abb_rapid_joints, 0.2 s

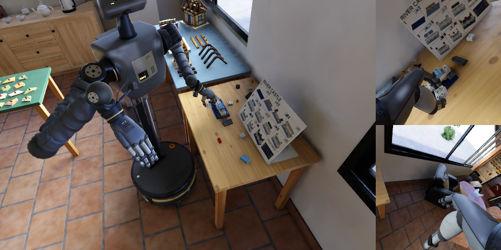R joints 63 68 -30 123 72 -99 42, 469 -318 499, 0 0 -100, 100 0 0, 96, tips 15 -12 123, 21 106 124, 4 106 125, -13 107 122, -28 104 102. L joints -50 37 -7 131 -21 -67 86, 221 345 81, 0 0 -100, -72 -69 0, 27, tips 15 -25 124, 23 -67 125, 6 -66 125, -9 -40 58, -21 -40 53. Torso joints 784. Base. Camera 911 -512 1075, -50 47 -73, 74 66 -8
T_ROB_R: MoveAbsJ [62.7,67.7,-30.3,123.3,71.7,-98.6,42.5], vmax, fine, tool0;
T_ROB_R: g_MoveTo 96.0;
T_ROB_R: Set_thumb [14.9,-12.0,123.1];
T_ROB_R: Set_index [21.1,105.7,124.2];
T_ROB_R: Set_middle [3.9,106.3,125.3];
T_ROB_R: Set_ring [-12.5,106.7,121.6];
T_ROB_R: Set_little [-28.1,104.4,102.2];
T_ROB_L: MoveAbsJ [-50.5,37.1,-7.0,131.2,-21.2,-67.2,86.3], vmax, fine, tool0;
T_ROB_L: g_MoveTo 26.8;
T_ROB_L: Set_thumb [15.4,-24.8,124.2];
T_ROB_L: Set_index [23.2,-66.9,125.0];
T_ROB_L: Set_middle [5.9,-66.4,125.1];
T_ROB_L: Set_ring [-9.5,-40.2,58.3];
T_ROB_L: Set_little [-21.2,-40.0,53.1];
Set_torso [783.8];
Set_base [0.0,0.0,0.0];

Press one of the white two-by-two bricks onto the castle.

T_ROB_R: MoveAbsJ [62.8,67.6,-30.2,123.2,71.8,-98.7,42.4], vmax, fine, tool0;
T_ROB_L: MoveAbsJ [-51.8,40.7,3.3,132.0,-10.7,-70.1,87.6], vmax, fine, tool0;
T_ROB_L: g_MoveTo 12.2;
T_ROB_L: Set_thumb [16.1,-38.8,121.4];
T_ROB_L: Set_index [22.5,-60.4,123.2];
T_ROB_L: Set_middle [6.4,-59.6,123.2];
T_ROB_L: Set_ring [-9.5,-41.0,57.5];
T_ROB_L: Set_little [-21.0,-40.6,52.1];
